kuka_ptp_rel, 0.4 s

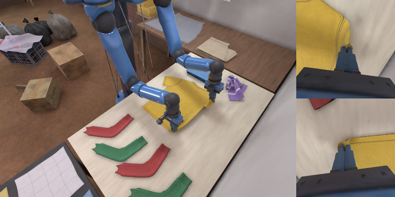R joints -1 21 94 -1 -102 -89, 596 -205 787, 22 0 -98, -98 0 -22, 4. L joints -12 31 86 -3 -104 -79, 638 105 832, 23 0 -97, 97 0 23, 3. Torso joints 567. Base. Camera 788 -578 1566, -46 42 -78, 69 72 -2

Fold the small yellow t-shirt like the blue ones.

R: PTP_REL {A1 -0.10, A2 -4.97, A3 7.55, A4 -0.13, A5 3.05, A6 0.03}
R: GRIP(3.0)
L: PTP_REL {A1 -1.70, A2 -8.44, A3 15.74, A4 -1.69, A5 -2.10, A6 0.67}
L: GRIP(1.6)
